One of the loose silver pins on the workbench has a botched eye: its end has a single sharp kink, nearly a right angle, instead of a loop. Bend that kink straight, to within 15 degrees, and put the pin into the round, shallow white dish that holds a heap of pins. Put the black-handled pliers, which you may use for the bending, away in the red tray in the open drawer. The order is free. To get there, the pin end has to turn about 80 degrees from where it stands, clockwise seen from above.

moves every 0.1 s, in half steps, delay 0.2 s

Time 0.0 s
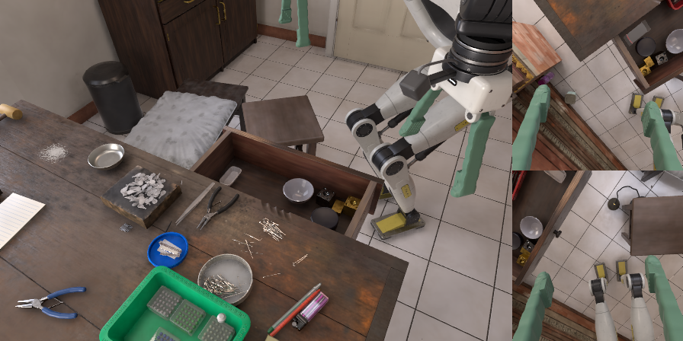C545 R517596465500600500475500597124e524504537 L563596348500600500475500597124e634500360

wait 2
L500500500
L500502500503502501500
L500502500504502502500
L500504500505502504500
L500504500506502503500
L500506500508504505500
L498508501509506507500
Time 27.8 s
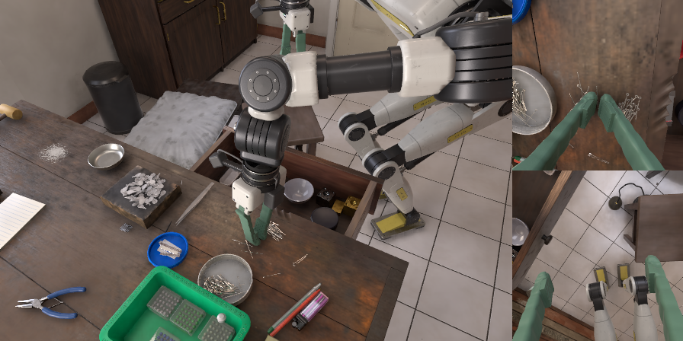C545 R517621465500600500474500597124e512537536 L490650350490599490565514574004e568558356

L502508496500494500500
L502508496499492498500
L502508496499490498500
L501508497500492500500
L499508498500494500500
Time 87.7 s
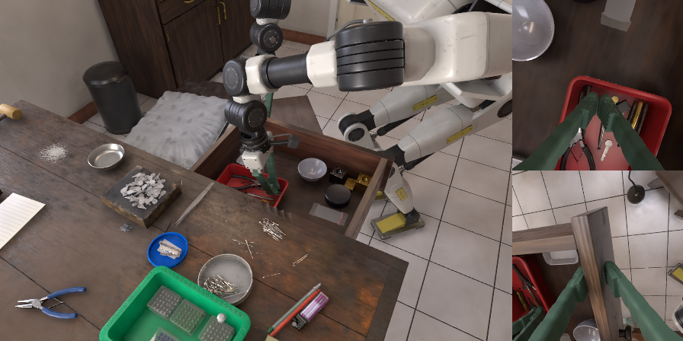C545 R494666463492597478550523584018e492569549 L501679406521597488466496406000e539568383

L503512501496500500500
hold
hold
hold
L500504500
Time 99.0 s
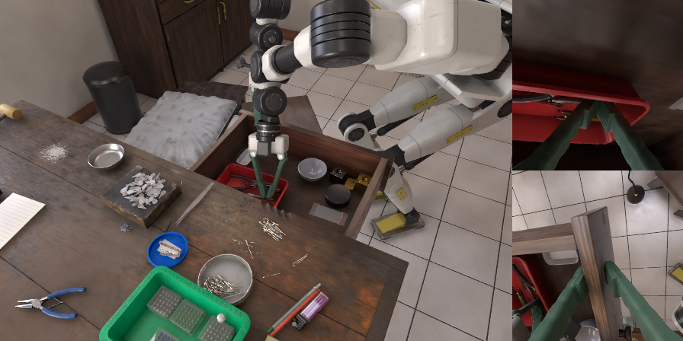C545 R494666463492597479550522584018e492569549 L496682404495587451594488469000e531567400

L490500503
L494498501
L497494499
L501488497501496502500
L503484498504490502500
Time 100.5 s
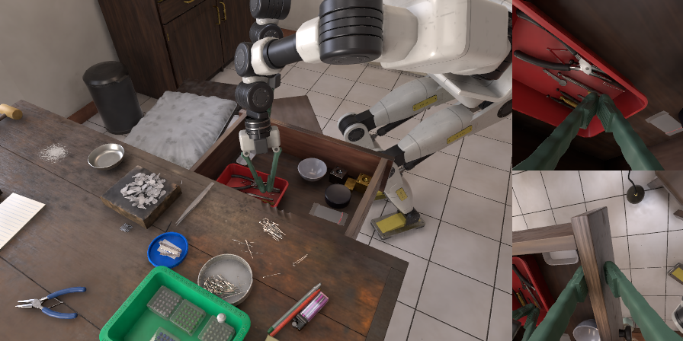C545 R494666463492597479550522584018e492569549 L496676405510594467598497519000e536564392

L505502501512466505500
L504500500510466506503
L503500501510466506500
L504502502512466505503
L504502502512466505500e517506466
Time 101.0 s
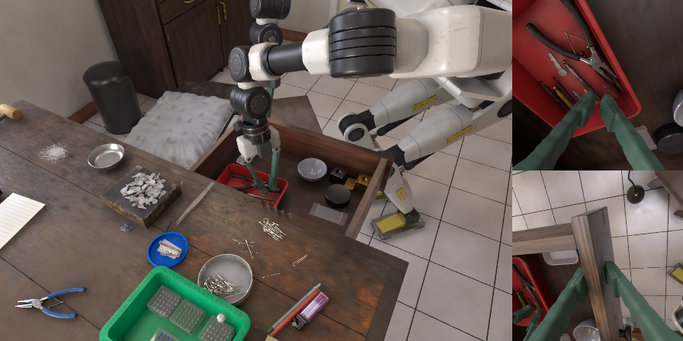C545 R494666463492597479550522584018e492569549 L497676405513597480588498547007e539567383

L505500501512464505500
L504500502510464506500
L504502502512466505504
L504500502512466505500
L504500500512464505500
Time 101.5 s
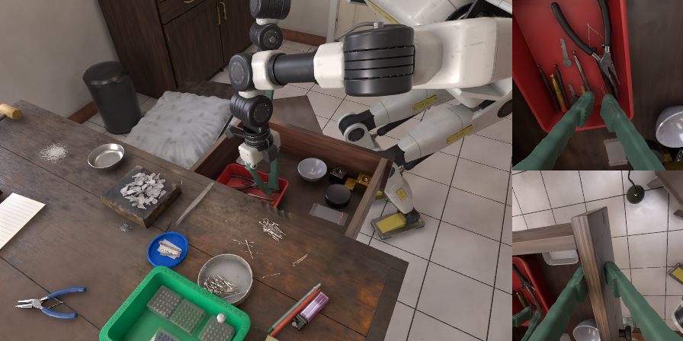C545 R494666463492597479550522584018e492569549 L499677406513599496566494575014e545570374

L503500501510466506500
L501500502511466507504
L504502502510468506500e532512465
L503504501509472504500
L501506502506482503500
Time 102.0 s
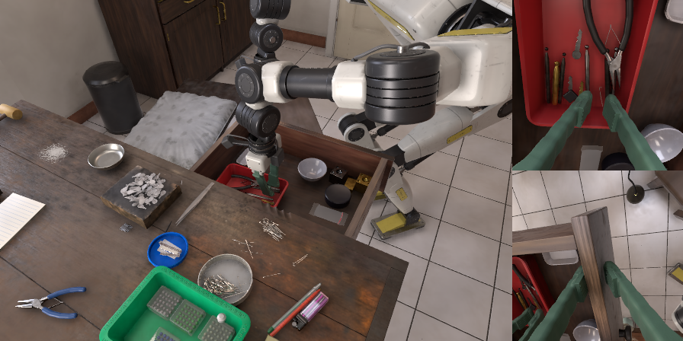C545 R494666463492597479550522584018e492569549 L499677406507599509539489591018e552574363

L501506502505492501500
L500502500
L499500498500498500500
hold
hold
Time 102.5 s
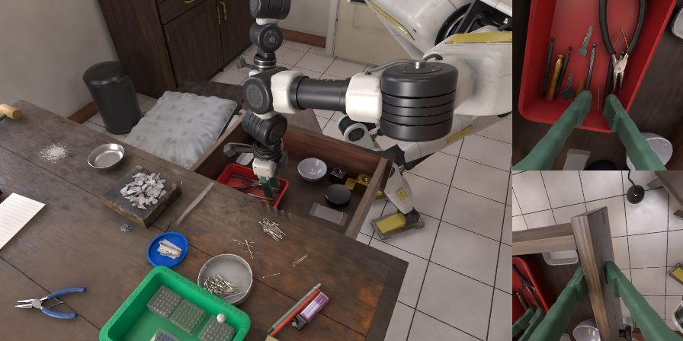C545 R494666463492597479550522584018e492569549 L500678406504599514531486594018e555576360

L496500500497500506500
L491502501493500511500
L487502501488498519500
L479504501486498527500
L477504500485498530500e511498491
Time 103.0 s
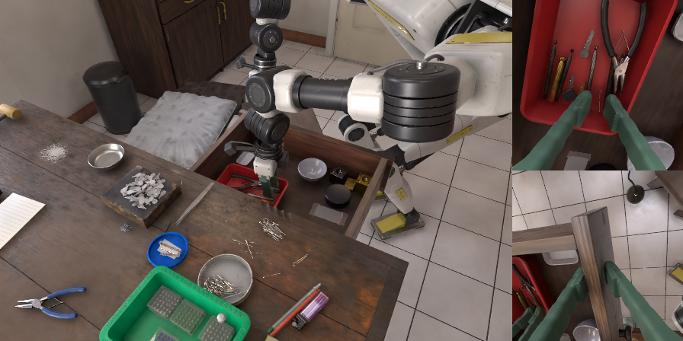C545 R494666463492597479550522584018e492569549 L498678406499600510531491595018e556575359

L478504499484496528500e503496498
L481506500486496524500e502496499
L488508500491498519500e498506501
L495510499
L498510501498500504500
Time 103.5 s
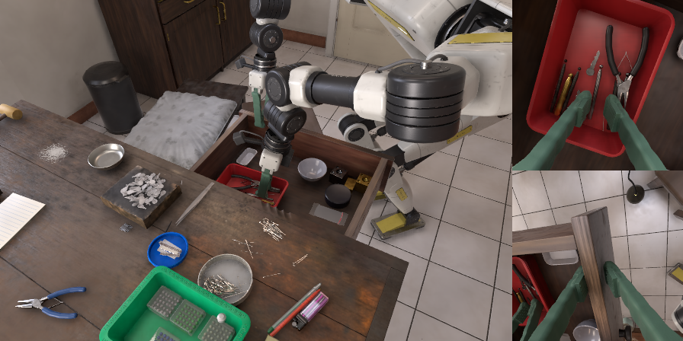C545 R494666463492597479550522584018e492569549 L493680406473596496528512595018e557575359

hold
hold
hold
L502500496
L504502495
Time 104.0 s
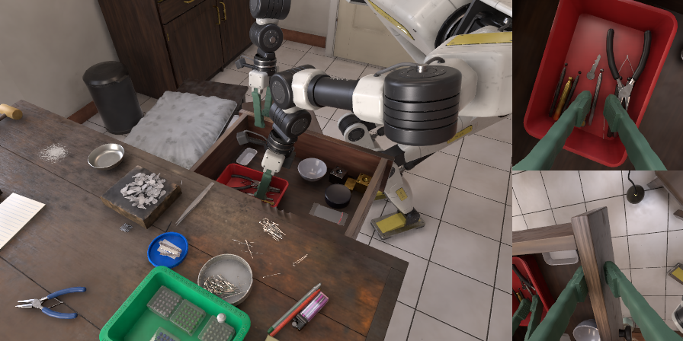C545 R494666463492597479550522584018e492569549 L492681406471596494528514595018e556576359

L507502496
L507502496
L505502497
L502504499
L500506500
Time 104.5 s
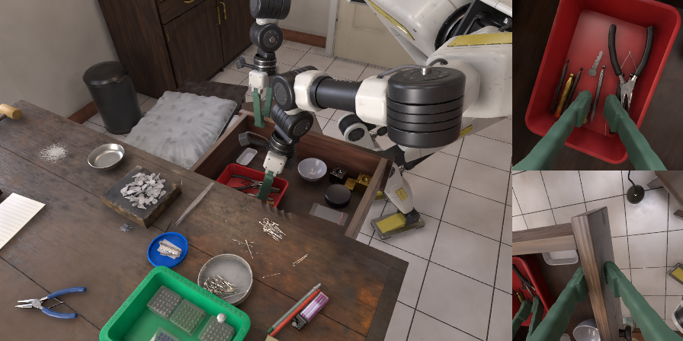C545 R494666463492597479550522584018e492569549 L494681405471596495528514595018e557577358

L497506499
L500504500
hold
hold
hold
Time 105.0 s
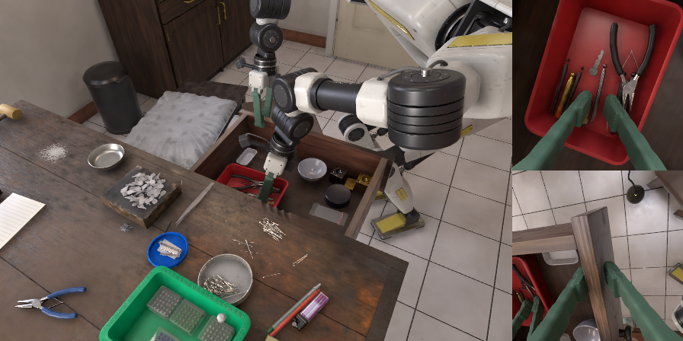C545 R494666463492597479550522584018e492569549 L494682405471596495528514595018e557577357

L498504501
hold
L496502500
L494502501
L494502501
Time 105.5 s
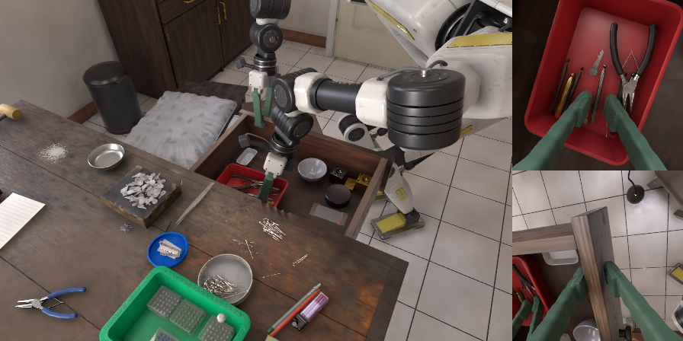C545 R494666463492597479550522584018e492569549 L494682405471596495528514595018e557577358

L494502501
L493502500
L493502500
L493500500
hold
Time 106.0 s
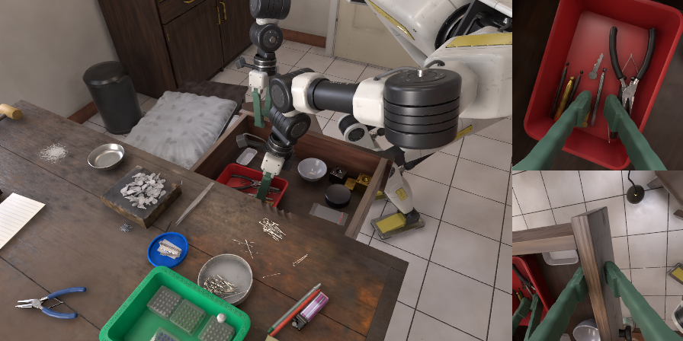C545 R494666463492597479550522584018e492569549 L492682405471596495528514595018e556578358

hold
hold
hold
L500496500
L502492499502502503500
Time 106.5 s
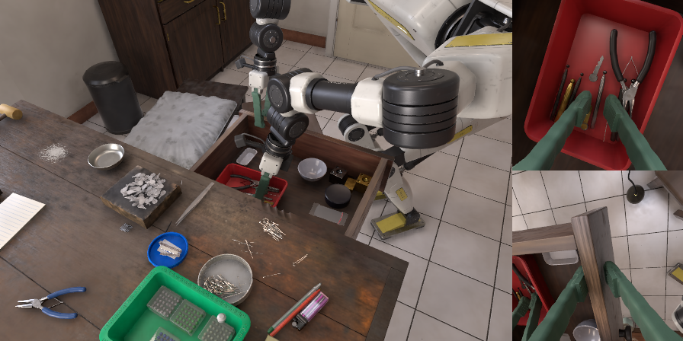C545 R494666463492597479550522584018e492569549 L491682405471596495528514595018e556578359

L510490497504504511500
L519492496505508520500
L524496497508510525500e571518444
L523498496509510527500e578524447
L515500498506506518500e553524464
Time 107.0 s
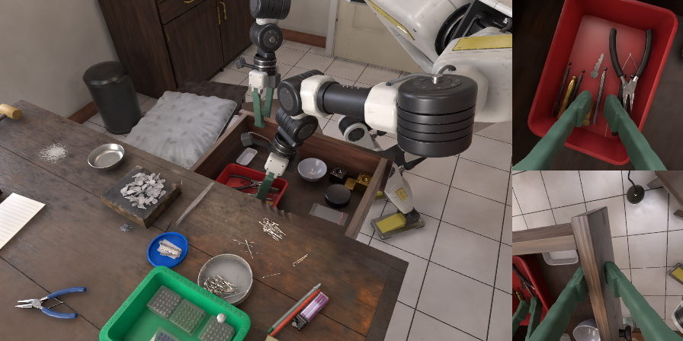C545 R494666463492597479550522584018e492569549 L494680405461592499530514594018e566580350

L507502500502502508500e525514480
hold
R500500500
hold
hold
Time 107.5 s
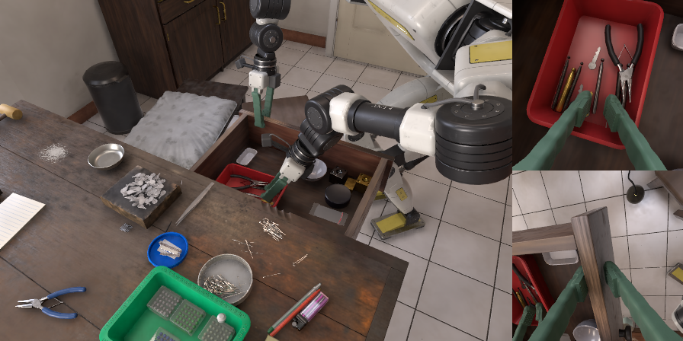C545 R494666463492597479550522584018e492569549 L497681404451587504532514594018e573583345

L500504500
L500506500
L500506500
L500506500
hold
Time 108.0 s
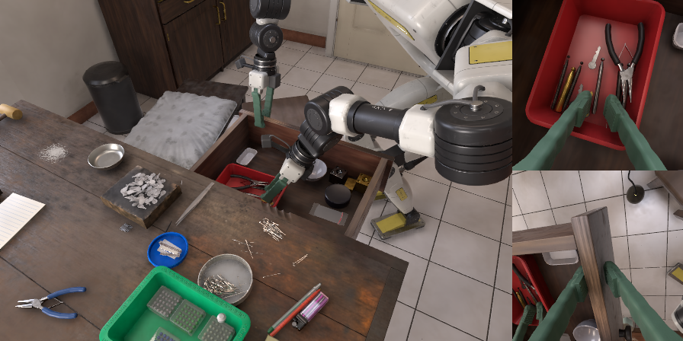C545 R494666463492597479550522584018e492569549 L497681404452587503532514594018e573583345

hold
hold
L499504498
hold
L500504496
hold
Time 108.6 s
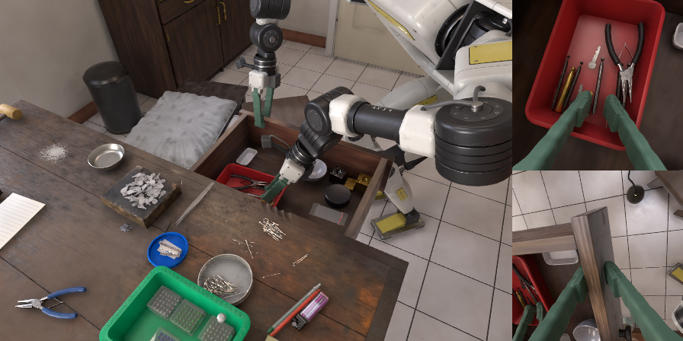C545 R494666463492597479550522584018e492569549 L496681404452587504532514594018e573584345

hold
L499504498
L498504497
hold
L501504497
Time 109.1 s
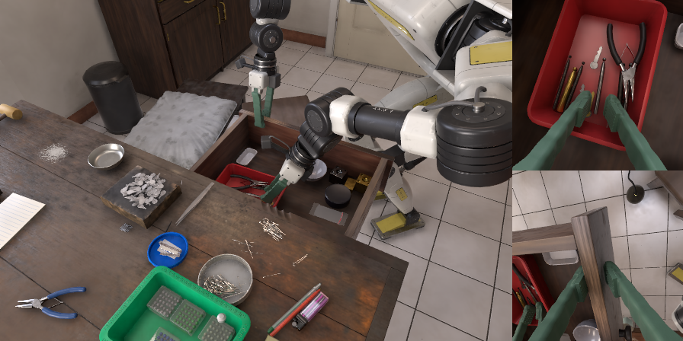C545 R494666463492597479550522584018e492569548 L496682403452587504532514594018e574584345

hold
hold
hold
L498504501
hold
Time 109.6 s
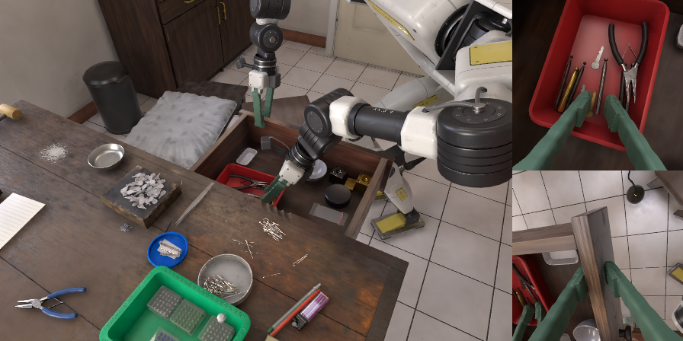C545 R494666463492597479550522584018e492569549 L496682403451587503532514594018e574584345

L494502501
L494502501
L492502502
L493502504
L493502504
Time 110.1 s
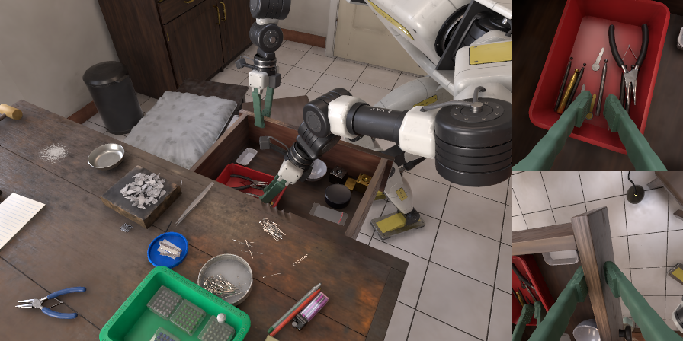C545 R494666463492597479550522584018e492569549 L495682403452587503532514594018e573584346

L494502501
L494502501
L494502501
hold
hold
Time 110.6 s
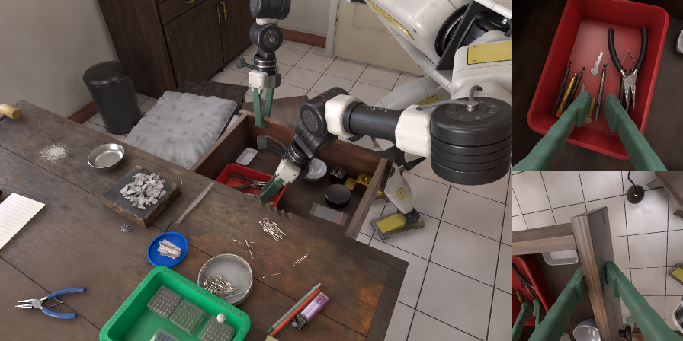C545 R494666463492597479550522584018e492569549 L494682404452587503532514594018e572584346

L498502501
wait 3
L497502499
L496502500
L494502501
L492502502
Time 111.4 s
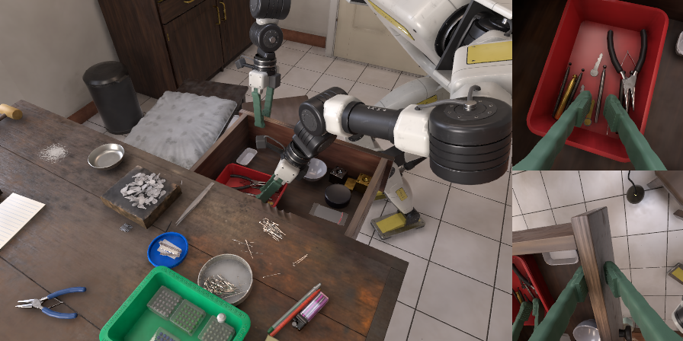C545 R494666463492597479550522584018e492569549 L493682404452587504532514594018e571584346

L490502503
L492504502
L492504502
L492504502
L490504503
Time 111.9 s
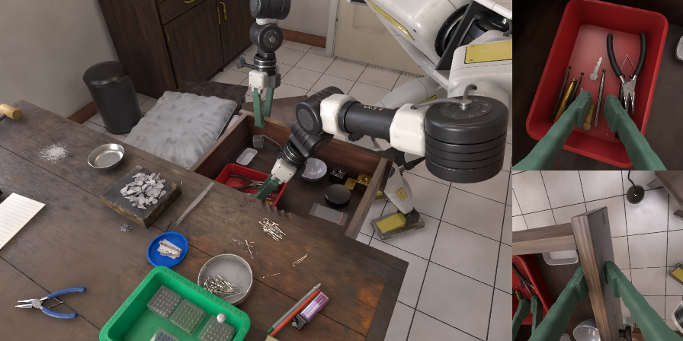C545 R494666463492597479550522584018e492569549 L491682405452587504532514594018e570584347

L493502504
L495502503
hold
L500496500e500490500
L502490499502500499500
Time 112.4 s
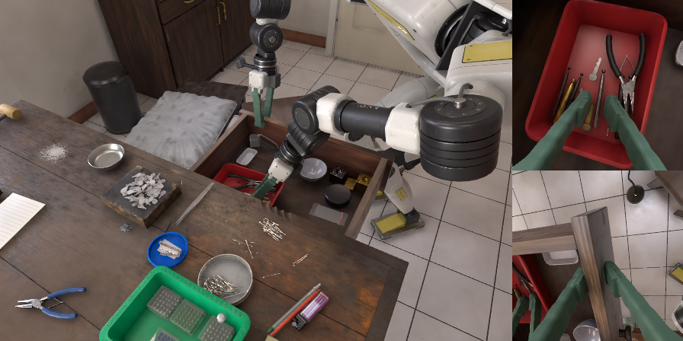C545 R494666463492597479550522584018e492569549 L490681405452587504532514594018e568584348

L506488499504500491500
L512490500503500482500
L515494502504500472500
L516496504506500466500
L516498504506500464500
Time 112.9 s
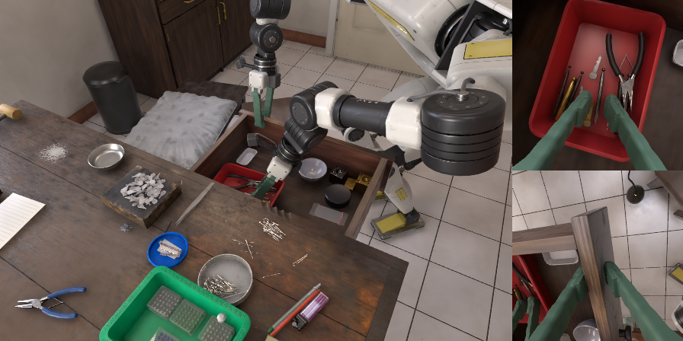C545 R494666463492597479550522584018e492569548 L492679405460591506533509594018e566580350

L516498504505498462500e460480535
L516498504506498464500e455478538
L516496504506500466500e459486536
L515496502504500472500
L511498503504500479500
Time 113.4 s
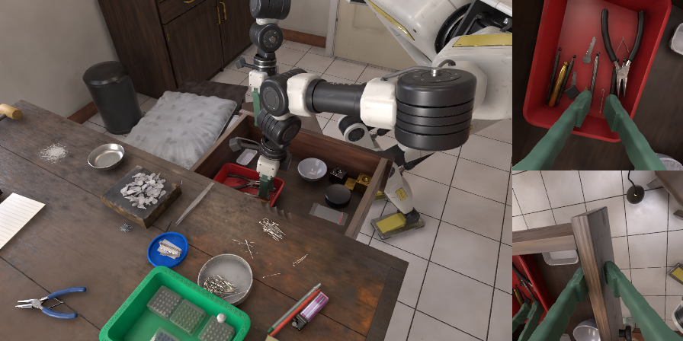C545 R494666463492597479550522584018e492569548 L496679406495599512533491594018e557575359

hold
L501500502500500496500
hold
L500500500
hold
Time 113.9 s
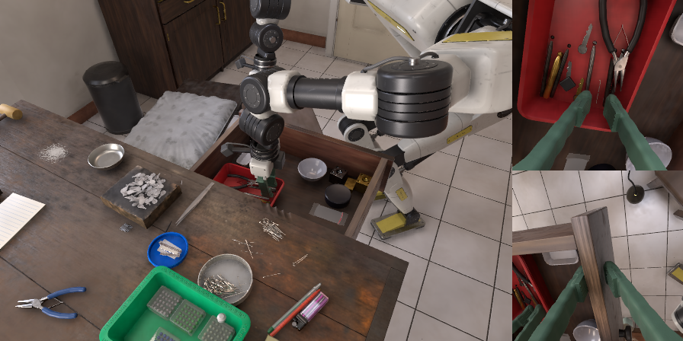C545 R494666463492597479550522584018e492569548 L498678407505599513531486594018e553575362

hold
L497502499496504500500
L495502496490510499500
L494502494483516499500
L493504492477520497500
L492506491475524496500
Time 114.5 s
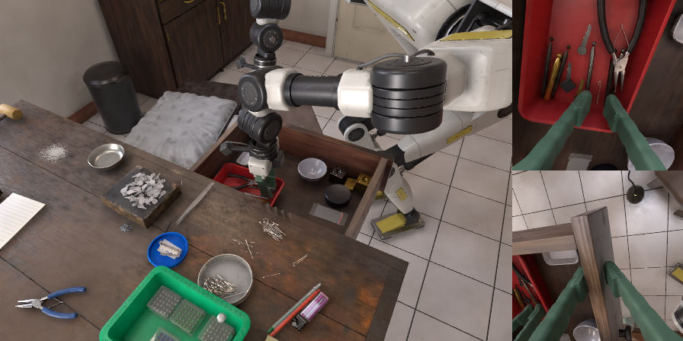C545 R494666463492597479550522584018e492569549 L497679406506600506538492592018e550574366

L489504490475524496500
L489504490476524498500
L490504492477524497500
L493506492480520498500
L495508496485514498500
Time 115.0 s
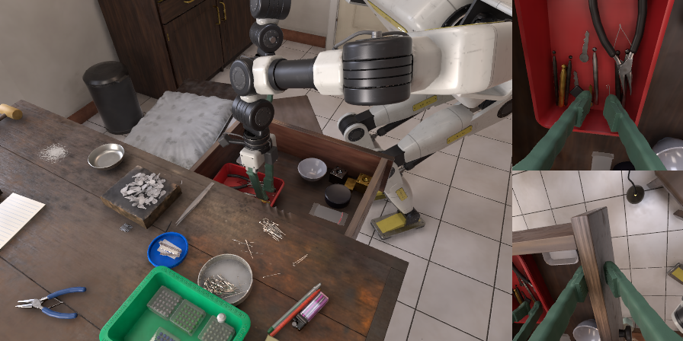C545 R494666463492597479550522584018e492569548 L495680404507599485555509583018e540571379

L498508497
L499506498
hold
hold
hold
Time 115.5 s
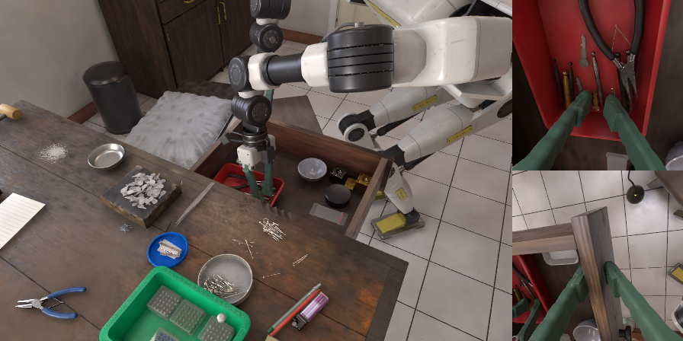C545 R494666463492597479550522584018e492569549 L494682403507597475562515577018e538571384

L501502502
hold
L501504502
L501504502e498498504
Le497492506
hold
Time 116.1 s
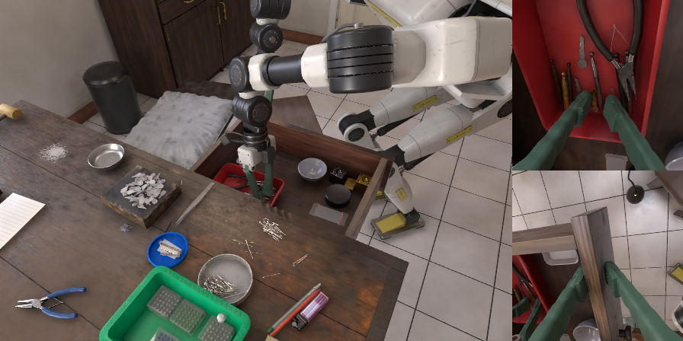C545 R494666463492597479550522584018e492569548 L494682403507597475562515577018e537571384

hold
hold
L498500501
hold
L496502500
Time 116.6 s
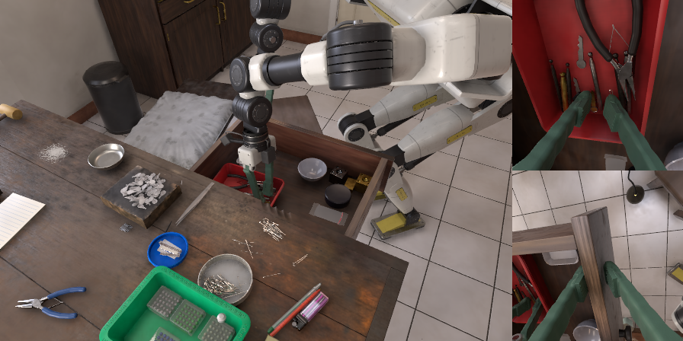C545 R494666463492597479550522584018e492569548 L494682403507597475562515577018e537570385

L494502501
L495500503
L495500503
L494500501
hold
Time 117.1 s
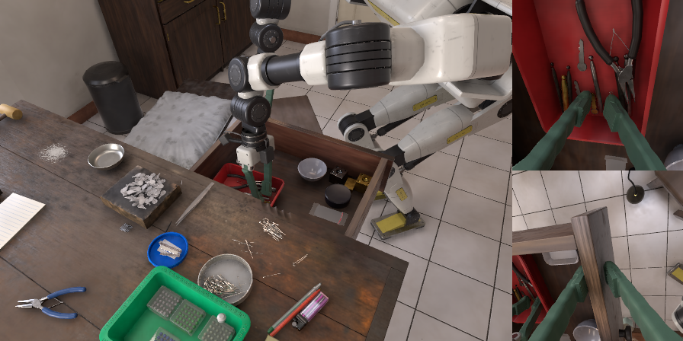C545 R494666463492597479550522584018e492569548 L493682404507597476562515577018e537571385

L497502502
L495502503
L495502503
L494502501
hold
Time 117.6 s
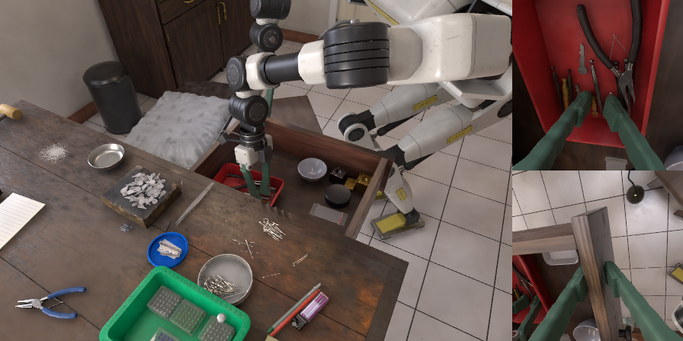C545 R494666463492597479550522584018e492569548 L492682404507597476562515577018e536571386

L497502502
hold
hold
hold
L499498498
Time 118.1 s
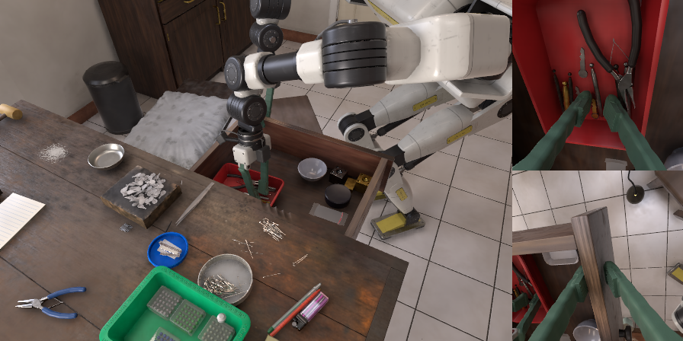C545 R494666463492597479550522584018e492569548 L491682405507597476562515577018e536571387

L501494497
L507494496
L511498496
L509502495
L505504497
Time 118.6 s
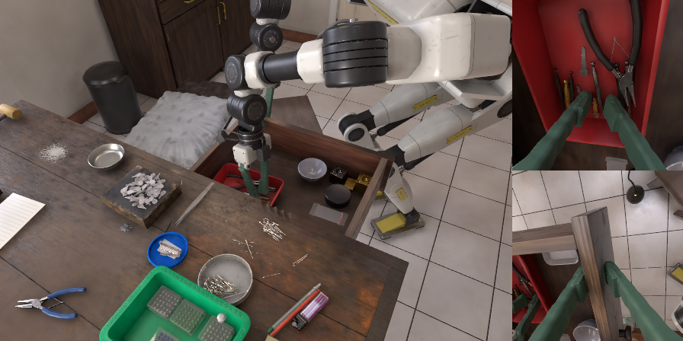C545 R494666463492597479550522584018e492569549 L492681404507597476562515577018e537570386

L502504499
L500504500
hold
hold
hold
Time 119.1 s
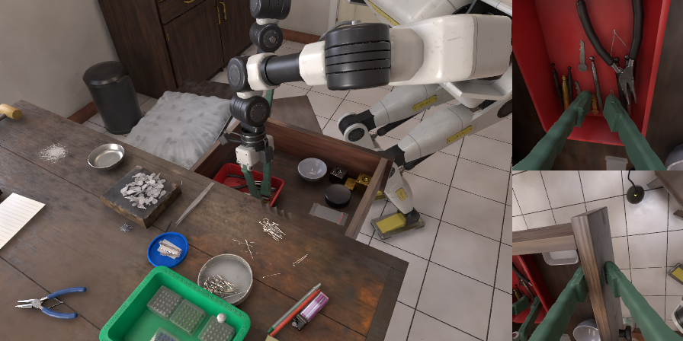C545 R494666463492597479550522584018e492569548 L493682404507597475562515577018e537571385

hold
hold
L498502501
L497500502
L497500502
L497502502
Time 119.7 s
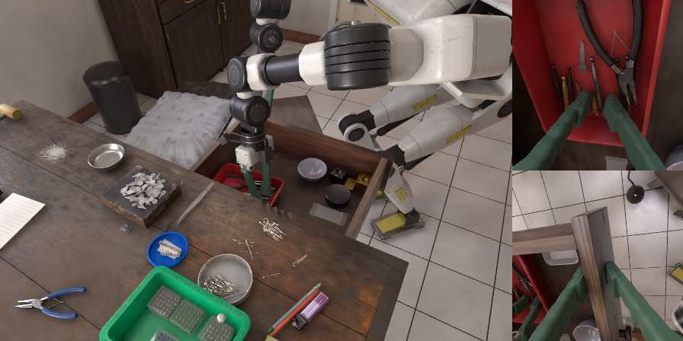C545 R494666463492597479550522584018e492569549 L492682404507597476562515577018e537571386

L497502502
L497502502
L497502502
L496502500
L494502501
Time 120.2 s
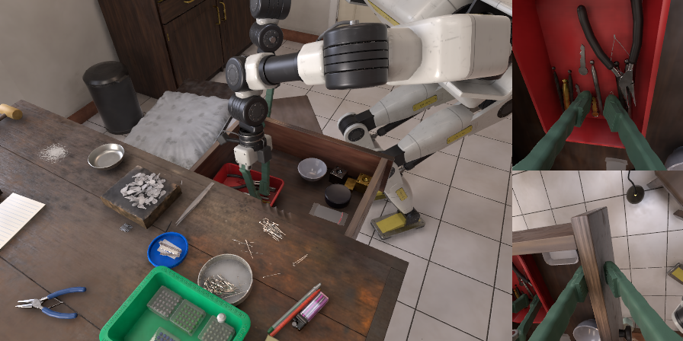C545 R494666463492597479550522584018e492569548 L492682404507597476562515577018e536571386

hold
L497502502
L497502502
hold
hold
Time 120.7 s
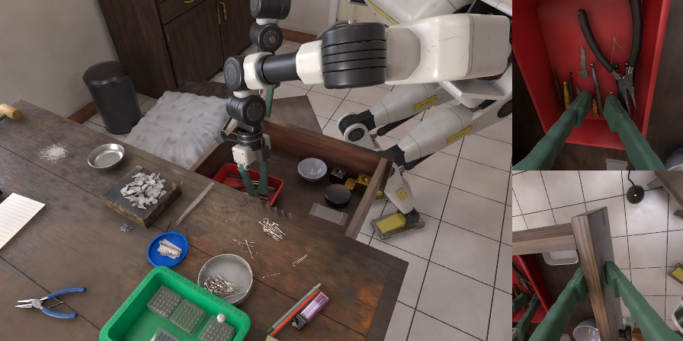C545 R494666463492597479550522584018e492569549 L490682405507597476562515577018e536571387

hold
R500500500498500501527
hold
hold
hold
hold
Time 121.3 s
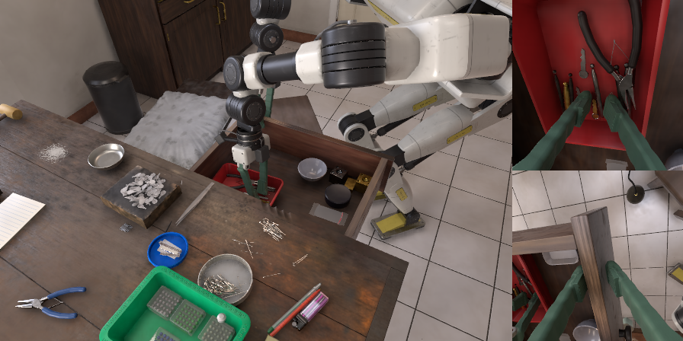C545 R494665463492597478550523584036e492569549 L490682405507597476562515577018e536571387

hold
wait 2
R500494500 L500498500
R501484502 L500496500
R500472504 L503492501503498501500
R502462503 L505488501505494501500
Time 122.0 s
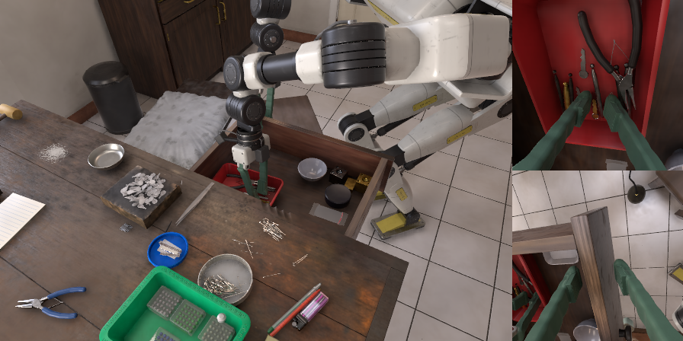C545 R494665463492597478550523584045e492568549 L490682405507597476562515577018e536571387

R501456497 L511488503514488504500
R497458488 L517492506521482504500
R490470467 L521496504523478503500
R484486445 L521496504523478503500
R476500424 L520496507525478504500
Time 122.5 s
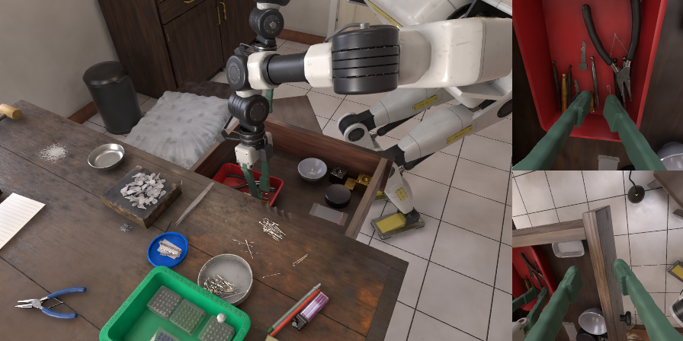C545 R494654461492597478549523584045e494563548 L493679406507599487553507584018e542571377

R474508413501504497500 L520494507524480505500
R479512422499510494500 L516496504518484503500
R485512439496514489496 L509498504513488502500
R489510458494520485500 L504498502507494500500
R496510470494526482493
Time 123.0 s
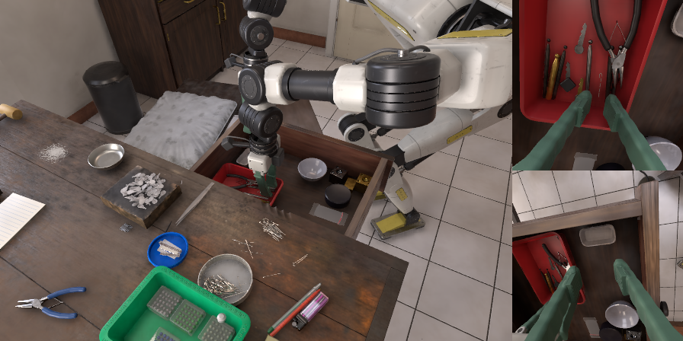C545 R489655442495598479554521581045e500567529 L498678407504600507538492592018e552575363

R502512476495530480500 L500500500
R503512477494530478500
R501510478493530476493
R501510478494530478495 L500500500
R500510477494530478500
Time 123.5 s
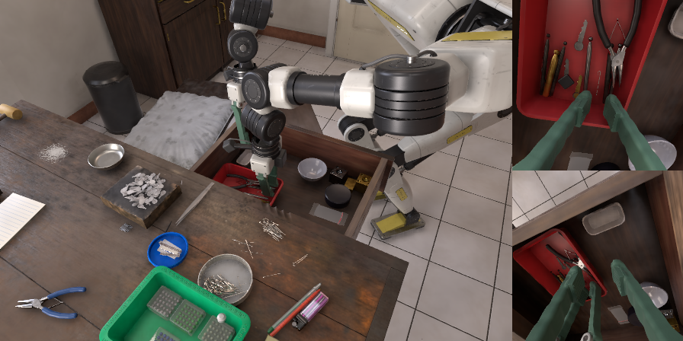C545 R488658433509596473578511562036e499574525 L498678407504599509536490593018e552575363

R502510476494528478500
R500510477494528478500
R503510477494530478495
R503510477494530478500
R500510477494530478500
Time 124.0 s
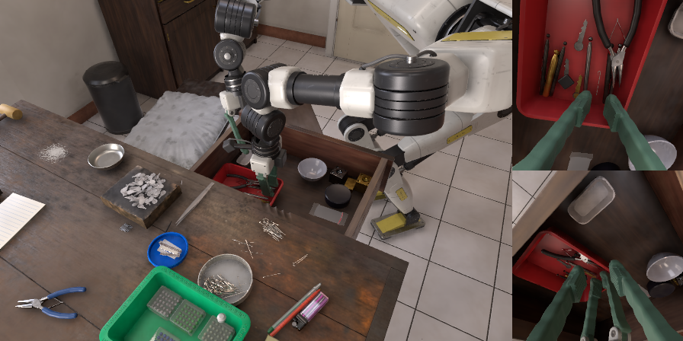C545 R488661428518592465592497540031e499583524 L499678407504599509536490593018e553575363

R500510477494530478500
R500510477494530478495
R500510477494528478500
R500510477494528478500
R498510478494530478500
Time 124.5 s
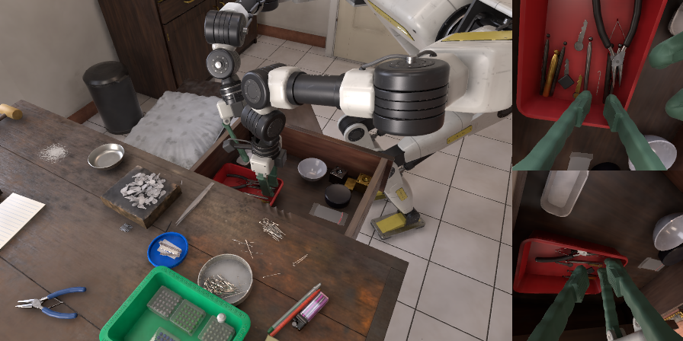C545 R489663421526585454597478514023e497592525 L499678407504599509536490593018e553575363

R498510478494530478496
R498512478495526480500
R498516478494522482500
R498524478496516489500
R497530479499512494500
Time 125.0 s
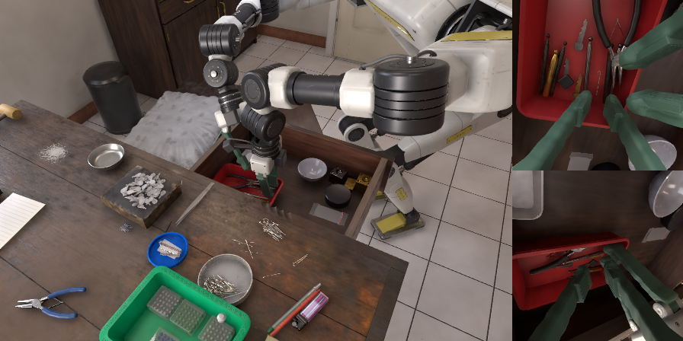C545 R488666415529577443591460491019e497602527 L499678407504599509536490593018e553575363

R497532479
R494528482
R496522486
R497516490
hold
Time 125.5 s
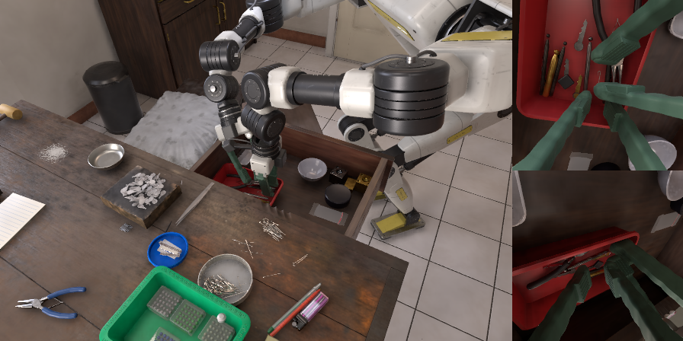C545 R487674410528575440588455485019e500606521 L499678407504599509536490593018e552575363

hold
hold
R502502499502506499496 L498504501502500499497
R502506496505512497490 L498506501503500498493
R506510494510520497500 L498510501e499500503
